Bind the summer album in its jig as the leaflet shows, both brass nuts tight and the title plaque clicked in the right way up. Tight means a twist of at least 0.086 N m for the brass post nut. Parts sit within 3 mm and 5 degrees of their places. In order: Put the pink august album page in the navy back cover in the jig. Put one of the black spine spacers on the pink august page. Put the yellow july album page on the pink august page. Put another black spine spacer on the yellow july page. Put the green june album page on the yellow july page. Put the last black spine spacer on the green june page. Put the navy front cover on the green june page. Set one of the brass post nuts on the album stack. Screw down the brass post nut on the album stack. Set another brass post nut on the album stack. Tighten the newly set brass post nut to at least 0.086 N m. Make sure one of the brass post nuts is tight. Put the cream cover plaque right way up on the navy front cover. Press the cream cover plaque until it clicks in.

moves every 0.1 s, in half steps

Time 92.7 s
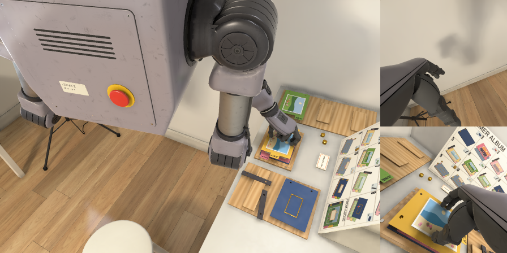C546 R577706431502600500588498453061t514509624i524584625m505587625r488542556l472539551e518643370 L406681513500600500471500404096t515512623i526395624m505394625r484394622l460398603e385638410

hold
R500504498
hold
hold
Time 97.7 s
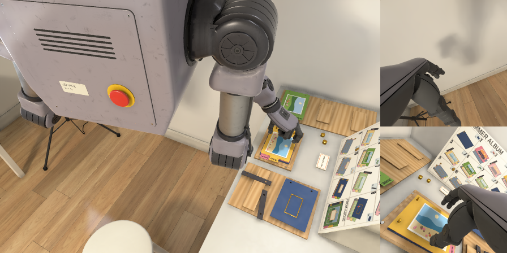C546 R577701431500600500588500453074t515502624i525591625m505592625r489540566l473538559e518644370 L406681513500600500471500404096t515512623i526395624m505394625r484394622l460398603e385638410

R493496481t500502500i500498500m500498500
R484492460500498502500t500505500i500495500m500494500
R475492437503498504500t500509500i499492500m500491500
R469490423503496506500t500511500i499490500m500489500
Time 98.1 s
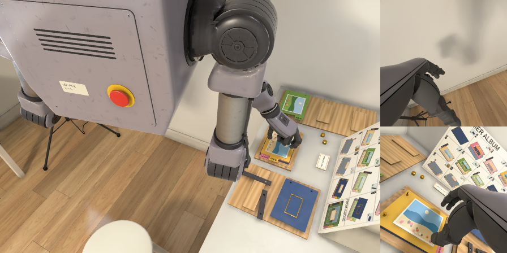C546 R574700423498600501588502453065t515507624i524586625m505587625r489540566l473538559e515644362 L406681513500600500471500404096t515512623i526395624m505394625r484394622l460398603e385638410

R466490414503496508500t500511500i499489500m500489500
R465492408503496508500t500510500i499489500m500489500
R466494410505496505500t500510500i499489500m500489500
R466496410505496505500t500509500i499489500m500489500
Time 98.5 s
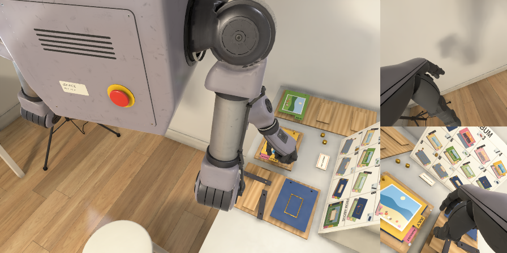C546 R565698402493600505590508457035t515521625i523571626m505571625r489540566l473538559e509641341 L406681513500600500471500404096t515512623i526395624m505394625r484394622l460398603e385638410

R463500408503494508500t500510500i499494500m500490500
R466502410503494508500t500509500i499494500m500495500
R466504410503496506500t500504500i500496500m500497500
R465506408505496505500i500498500
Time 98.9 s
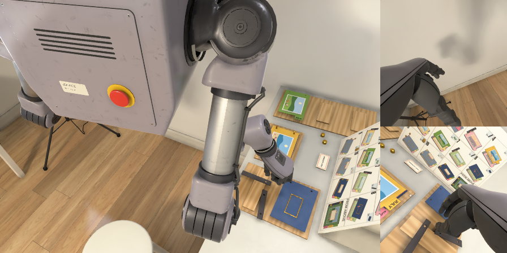C546 R557698383488599507591514460019t515530625i522564626m505564625r489540566l473538559e502632321 L406681513500600500471500404096t515512623i526395624m505394625r484394622l460398603e385638410

R464510410505496507500t501505498i500496499m500496499r500500499l500500499
R466512410503496508500t500502500i500498500m500499500r500499500l500499500
R469512423503496506500t500501500i500499500
R475510435503496504500i500501500r500500501l500500501
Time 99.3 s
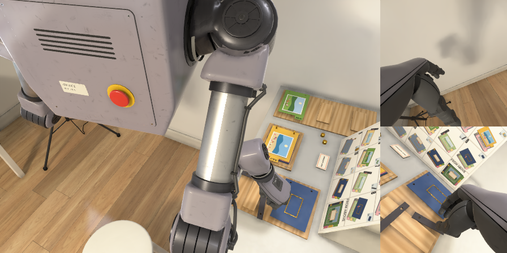C546 R550701365483598509591519464016t515531624i522562625m505562625r489540566l473537559e498619305 L406681513500600500471500404096t515512623i526395624m505394625r484394622l460398603e385638410

R481508448503498504500
R487506465502498502500
R494504483
hold
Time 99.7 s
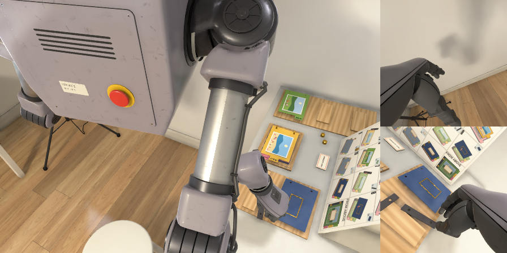C546 R548702359482598510592520465016t515531624i522563625m505562625r489540566l473538560e497613299 L406681513500600500471500404096t515512623i526395624m505394625r484394622l460398603e385638410

hold
R500500500
R500502502
R504508514500500502500
R510516527501498504500
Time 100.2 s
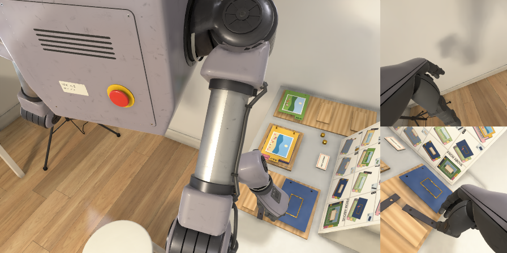C546 R548703360481598510591521465016t515531624i522563625m505562625r489540566l473538560e498614299 L406681513500600500471500404096t515512623i526395624m505394625r484394622l460398603e385638410

R514526541501496504500
R514532543501496504500
R507536533
R501534520500498500500
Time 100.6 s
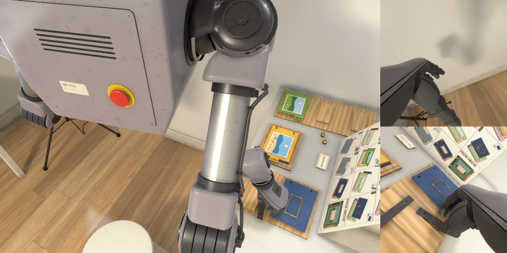C546 R550710368479597510592523468016t515531624i522563625m505562625r489540566l473538560e502621306 L406681513500600500471500404096t515512623i526395624m505394625r484394622l460398603e385638410

R495526507
R496514501
R498506500
R500502500
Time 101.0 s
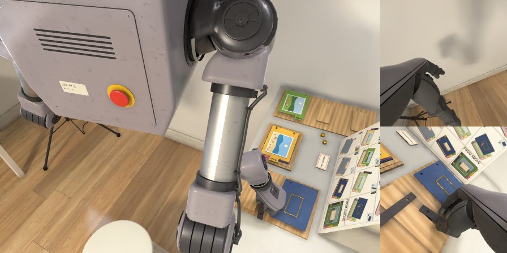C546 R550713369479597510592523468016t515531624i522563625m505562625r489540566l473538560e501623308 L406681513500600500471500404096t515512623i526395624m505394625r484394622l460398603e385638410

hold
Rt500502500i500499500m500498500
Rt500505500i500496500m500495500
hold
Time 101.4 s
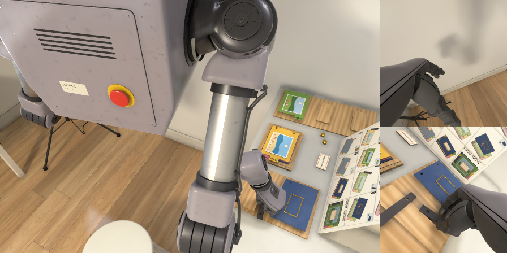C546 R550713369479597510592523468011t515534624i522561625m505559625r489540566l473538560e501623308 L406681513500600500471500404096t515512623i526395624m505394625r484394622l460398603e385638410

Rt500505500i500496500m500495500
Rt500504500i500495500m500495500
Rt500504500m500495500
Rt500499500i500495500m500500499
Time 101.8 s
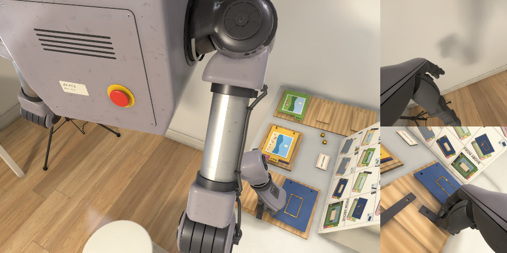C546 R550713369479597510592523468005t515537625i521556625m505556626r489540566l473538560e501623308 L406681513500600500471500404096t515512623i526395624m505394625r484394622l460398603e385638410

Rt500500499i499495500m500501499
Rt500504499i500499500m500498499
Rt501508498i500498498m500495499r500500499l500500499
Rt501509498i500498498r500500497l500500497
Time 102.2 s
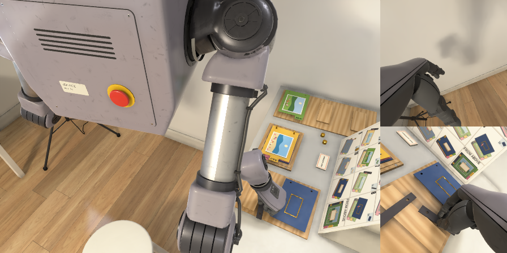C546 R550713369479597510592523468002t515538624i521553625m505555626r489540566l473538559e501623308 L406681513500600500471500404096t515512623i526395624m505394625r484394622l460398603e385638410

hold
Rr500500497
Rt501505499m500497499r500500497l500500498
Rt500504499
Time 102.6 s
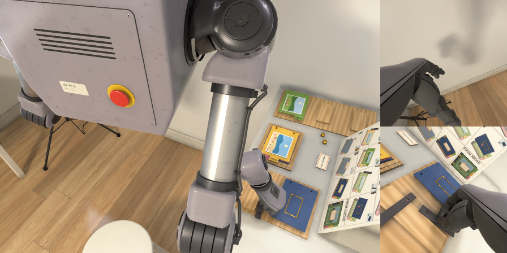C546 R550713368479597510592523468000t515542624i521553624m505553625r489540562l473538556e501623308 L406681513500600500471500404096t515512623i526395624m505394625r484394622l460398603e385638410

Rr500500498l500500498
R500500500t500500499i500501500m500500499r500501500l500501500
R500496500t500493501i501506501m500506500r500500503l500500503
R502490500t500489501i501509501m500510500r500500505l500500504
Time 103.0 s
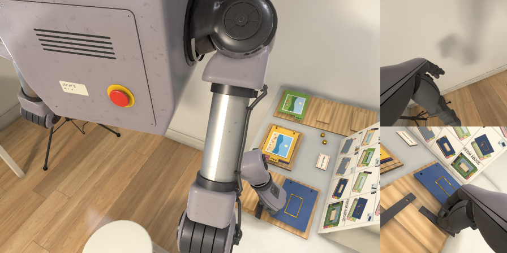C546 R550712368479597510592523468000t515541623i521555625m505554624r489541562l473538556e501623308 L406681513500600500471500404096t515512623i526395624m505394625r484394622l460398603e385638410

R504486501
R504484501l500500502
R504484501
R504488501t500499500
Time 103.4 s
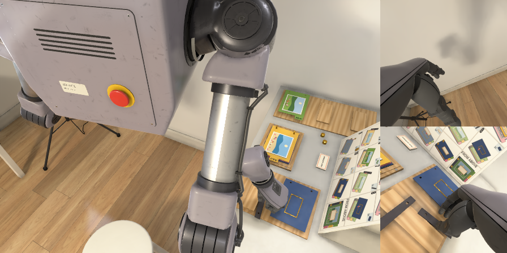C546 R551709369479597510592523468016t515532624i522563625m505563625r489540566l473538560e502622307 L406681513500600500471500404096t515512623i526395624m505394625r484394622l460398603e385638410

R504492501
hold
hold
hold
R501502508500504502500
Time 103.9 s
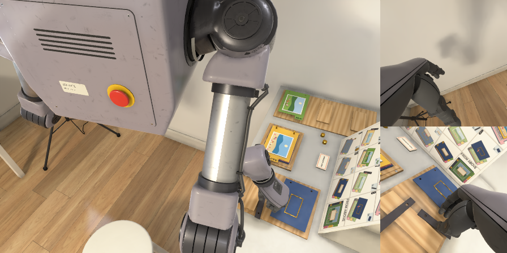C546 R551708369479597510592523468017t515531624i522563625m505563625r489540566l473538560e502622306 L406681513500600500471500404096t515512623i526395624m505394625r484394622l460398603e385638410

R504506518503506506500
R505510525503508506500
R506512527503510506500
R501516520503508506500
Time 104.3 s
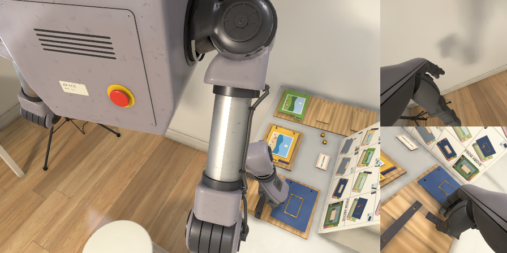C546 R552710374476596513588528463017t515531624i522563625m505563625r489540566l473538560e504625310 L406681513500600500471500404096t515512623i526395624m505394625r484394622l460398603e385638410

R499518510
R496514503
R496508503
R498504500
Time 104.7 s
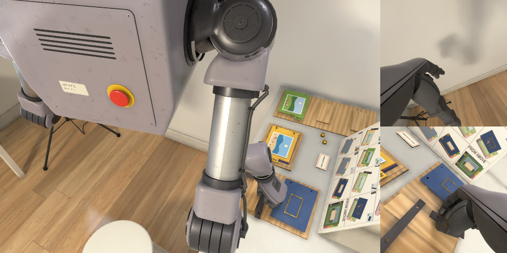C546 R551713375475596514588529462016t515531624i522563625m505563625r489540566l473538560e505627312 L406681513500600500471500404096t515512623i526395624m505394625r484394622l460398603e385638410

hold
hold
Rt500502500i500498500m500499500
Rt500505500i500495500m500496500
Rt500505500
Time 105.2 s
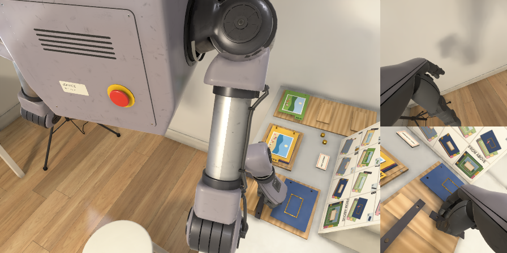C546 R551713375475596514588529462012t515534625i522560626m505561625r489540566l473538560e505627312 L406681513500600500471500404096t515512623i526395624m505394625r484394622l460398603e385638410

Rt500505500i499494500m500496500
Rt500501499i500498499m500501500
Rt501505498i500498499m500499499l500500499
Rt501507498i500498499m500498499r500500497l500500497
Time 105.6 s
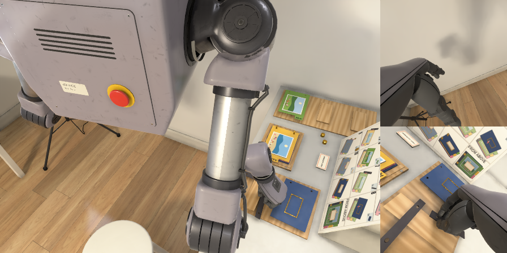C546 R551713375475596514588529462008t515536624i521557625m505560625r489540566l473538559e505627312 L406681513500600500471500404096t515512623i526395624m505394625r484394622l460398603e385638410

hold
Ri500497499m500497499r500500497
Rt501506498r500500497l500500498
Rt501505498i500497499m500497499l500500498
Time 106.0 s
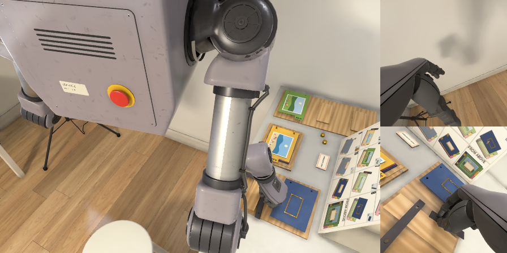C546 R551713375475596514588529462003t515539623i521556625m505559625r489540562l473538556e505627312 L406681513500600500471500404096t515512623i526395624m505394625r484394622l460398603e385638410

Rt501506498i500497499m500496499r500500497l500500498
R500498500t501507497i500496498m500496498r500501497l500500498
R502494500l500501498
R504488499r500501498l500501498
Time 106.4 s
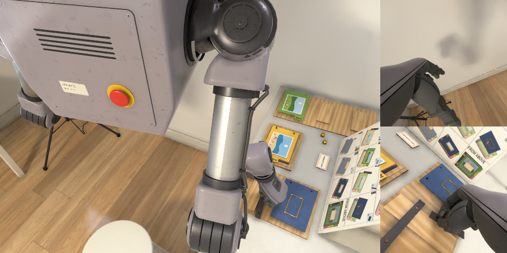C546 R551712375475596514588529462003t515539623i521556624m505559625r488541558l473538553e505627311 L406681513500600500471500404096t515512623i526395624m505394625r484394622l460398603e385638410

R506482497
R504474497r500501498l500501498
R500468500
R498464500
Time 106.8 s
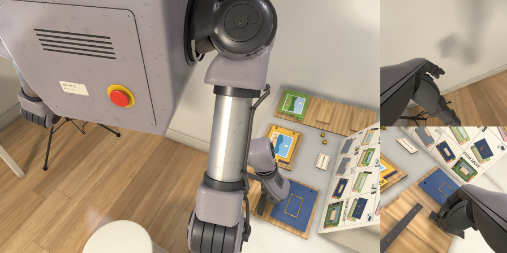C546 R552706375475596514588529462003t515539623i521556624m505559625r488542556l472539551e505625309 L406681513500600500471500404096t515512623i526395624m505394625r484394622l460398603e385638410

R500464502500498500500
R510474515501492496500
R520486532503482494500
R534490554505468491500
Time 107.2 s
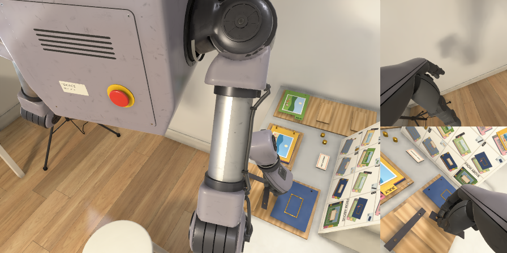C546 R555701379477596513592526471003t515539623i521556624m505559625r488542556l472539551e506625309 L406681513500600500471500404096t515512623i526395624m505394625r484394622l460398603e385638410

R544490569504460487500
R551490582506452485500
R555490589506446485500
R557492589504446485500
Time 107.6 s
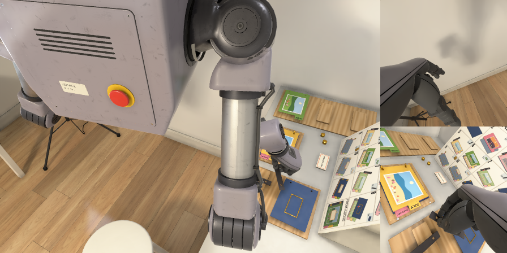C546 R566699397483598509598517507003t515539623i521556624m505559625r488542556l472539551e515631316 L406681513500600500471500404096t515512623i526395624m505394625r484394622l460398603e385638410

R557494591504446485500
R557496591504446485500
R556500587504446487500
R557504589502444488500
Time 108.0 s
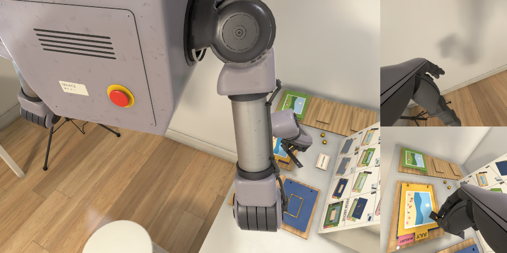C546 R579699416490599505588507546003t515539623i521556624m505559625r488542556l472539551e528636326 L406681513500600500471500404096t515512623i526395624m505394625r484394622l460398603e385638410

R557506591500444488500
R555508589500446488500
R554510586498446488500
R549510576499452490500
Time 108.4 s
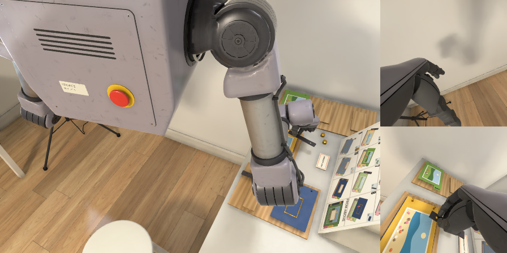C546 R589701432496600502567501574003t515539623i521556624m505559625r488542556l472539551e541638340 L406681513500600500471500404096t515512623i526395624m505394625r484394622l460398603e385638410

R539508563499462494500
R528508545497472494500
R518506530499482496500
R508504515500490498500
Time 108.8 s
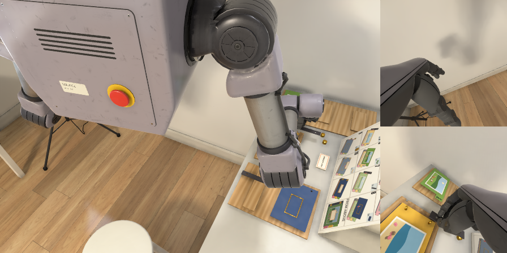C546 R596702444500600500548500588003t515539623i521556624m505559625r488542556l472539551e547639351 L406681513500600500471500404096t515512623i526395624m505394625r484394622l460398603e385638410

hold
hold
hold
R498500500
R492502503
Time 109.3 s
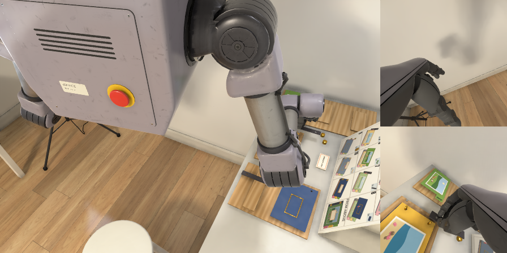C546 R596703444500600500547500588003t515539623i521556624m505559625r488542556l472539551e547639352 L406681513500600500471500404096t515512623i526395624m505394625r484394622l460398603e385638410

R488502504
R488502504
R488502504502500500500
R490502503
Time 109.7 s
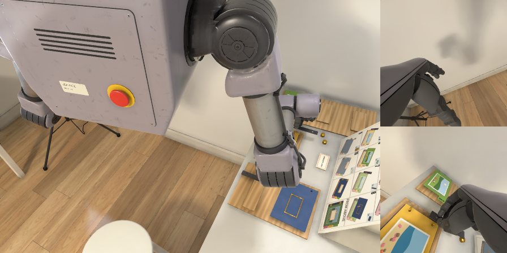C546 R594703445500600501547499588003t515539623i521556624m505559625r488542556l472539551e545639352 L406681513500600500471500404096t515512623i526395624m505394625r484394622l460398603e385638410

R490500503
R489500506
R489502506
R489502506
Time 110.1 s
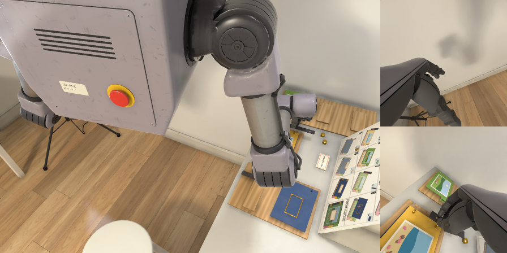C546 R591703446500600501547499588003t515539623i521556624m505559625r488542556l472539551e543640353 L406681513500600500471500404096t515512623i526395624m505394625r484394622l460398603e385638410

R490502503502500500500
R490500503
R488502504
R489502506
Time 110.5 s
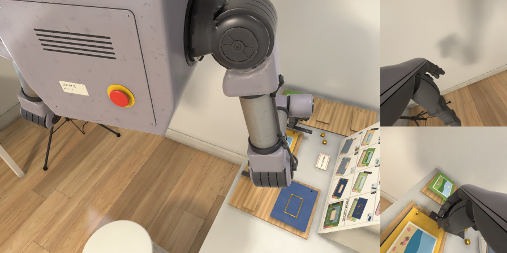C546 R589704446500600502547498588003t515539623i521556624m505559625r488542556l472539551e541641353 L406681513500600500471500404096t515512623i526395624m505394625r484394622l460398603e385638410

R489502506
R490500503
R490500503502500500500
R488502504
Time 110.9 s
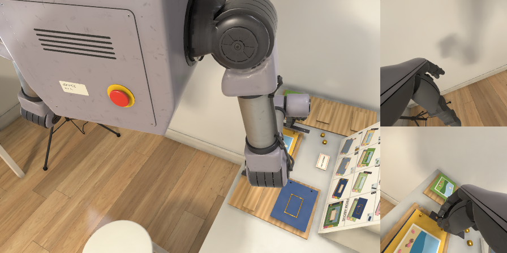C546 R587704447500600503547498588003t515539623i521556624m505559625r488542556l472539551e539641354 L406681513500600500471500404096t515512623i526395624m505394625r484394622l460398603e385638410

R488502504
R489502506
R491502505
R490502503
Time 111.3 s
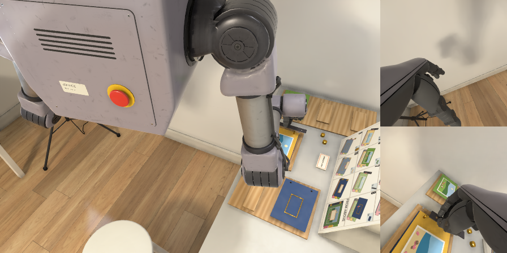C546 R585704448500600503547497588003t515539623i521556624m505559625r488542556l472539551e537642355 L406681513500600500471500404096t515512623i526395624m505394625r484394622l460398603e385638410

R488502504502502500500
R488502504
R488502504
R490502503
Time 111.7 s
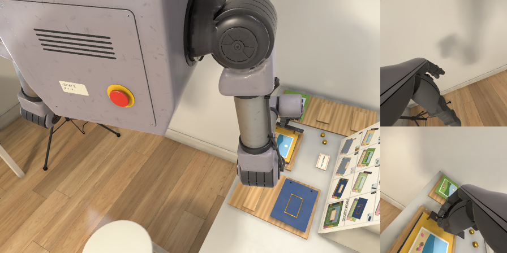C546 R582705449501600504548497588003t515539623i521556624m505559625r488542556l472539551e534642355 L406681513500600500471500404096t515512623i526395624m505394625r484394622l460398603e385638410

R491502505
R489502506
R488502504502500500500
R492506503
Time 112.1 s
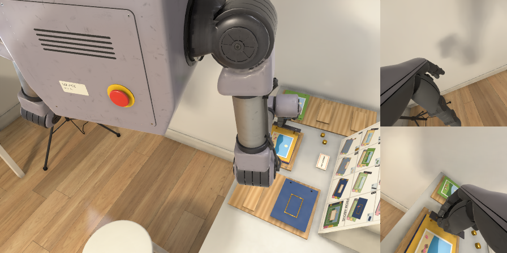C546 R580705450501600504548496588003t515539623i521556624m505559625r488542556l472539551e532643356 L406681513500600500471500404096t515512623i526395624m505394625r484394622l460398603e385638410

R494510501
R496508503
R498506500
hold
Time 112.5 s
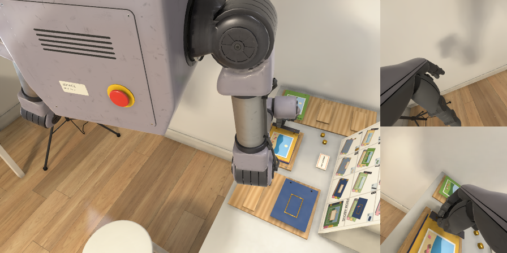C546 R579707450501600504548496588003t515539623i521556624m505559625r488542556l472539551e531643356 L406681513500600500471500404096t515512623i526395624m505394625r484394622l460398603e385638410

hold
R500502500
hold
R500502502
R500504500
